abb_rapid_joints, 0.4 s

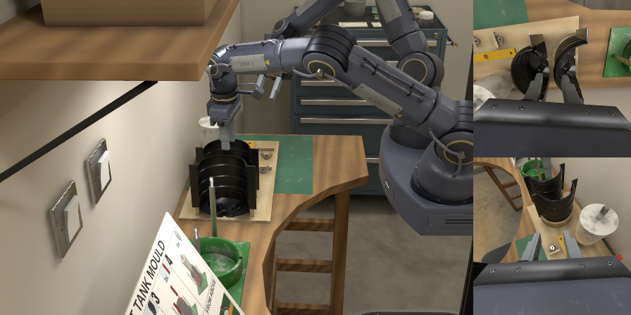R joints 29 25 4 100 37 56 63, 489 -249 1042, 30 70 -64, 92 -39 0, 40. L joints -14 61 19 57 -30 74 22, 582 -20 1005, -3 -9 -100, 25 96 -10, 34. Torso joints 572. Base. Camera 464 1363 1662, 6 -89 -45, -100 -5 -3
T_ROB_R: MoveAbsJ [28.7,24.6,4.3,100.2,37.4,55.5,63.0], vmax, fine, tool0;
T_ROB_R: g_MoveTo 39.8;
T_ROB_L: MoveAbsJ [-14.4,61.1,19.0,56.8,-30.5,74.2,21.9], vmax, fine, tool0;
T_ROB_L: g_MoveTo 33.9;
Set_torso [572.1];
Set_base [0.0,0.0,0.0];

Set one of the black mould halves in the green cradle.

T_ROB_L: MoveAbsJ [-13.5,61.9,18.4,58.9,-30.9,71.3,22.0], vmax, fine, tool0;
Set_base [0.1,0.2,0.0];
